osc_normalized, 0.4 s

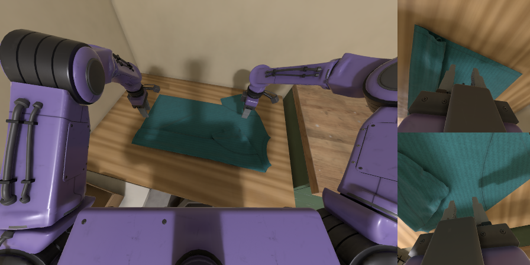R 566 -241 86, 1 0 -100, 94 -33 1, 40. L 572 273 85, 0 0 -100, 100 1 0, 40. Base. Head 0 58. Camera 111 0 608, 54 0 -84, 0 -100 0

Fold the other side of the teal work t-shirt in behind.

[0.000, 0.000, 0.000, 0.000, 0.000, 0.000, 0.14, 0.000, 0.000, 0.000, 0.000, 0.000, 0.000, 0.15, 0.531, 0.001, 0.003, 0.000, 0.000]
